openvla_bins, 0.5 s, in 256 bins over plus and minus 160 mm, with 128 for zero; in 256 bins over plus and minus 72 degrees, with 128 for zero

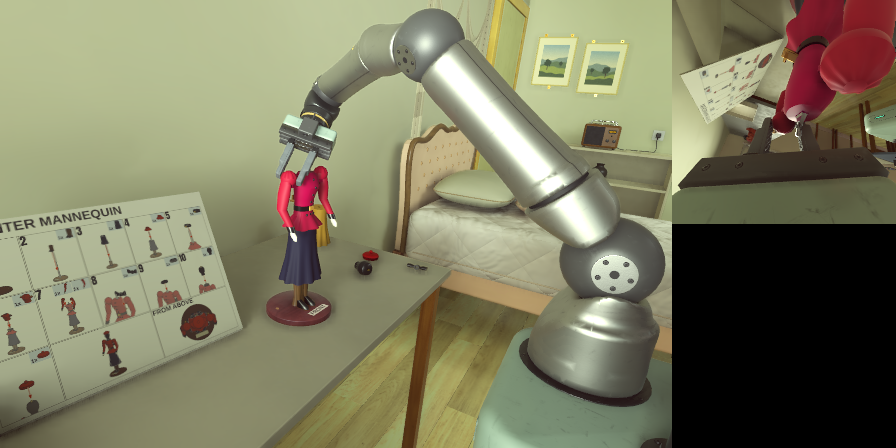R -91 -98 878, -34 86 -38, 93 35 -4, 33. Base. Camera 487, 7 -95 -29

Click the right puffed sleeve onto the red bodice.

127 140 131 128 128 128 63 128 128 128
